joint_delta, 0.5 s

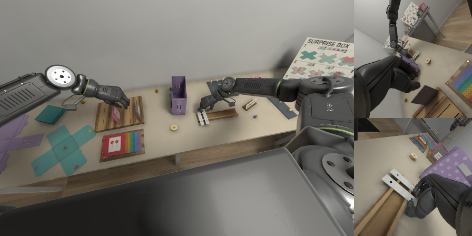R joints 73 57 -108 85 128 -46 -87, 464 -256 827, 0 0 -100, 2 100 0, 13, tips 14 21 90, 14 57 92, 5 36 63, -9 34 56, -18 33 50. L joints 79 60 -87 107 119 -57 -67, 455 153 1004, 10 -14 -99, 17 98 -12, 12, tips 13 -27 105, 19 -52 106, 5 -52 105, -9 -34 56, -18 -33 50. Torso joints 766. Base. Head -12 60. Camera 119 -14 1419, 49 -10 -87, -20 -98 0

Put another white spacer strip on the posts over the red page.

R475491505488501512486501t500500500i500500499m500500500r500500500l500500500 L500499500499500500500500t500501500i500500500m500501501r500500499l500500500 B500500500 E500500
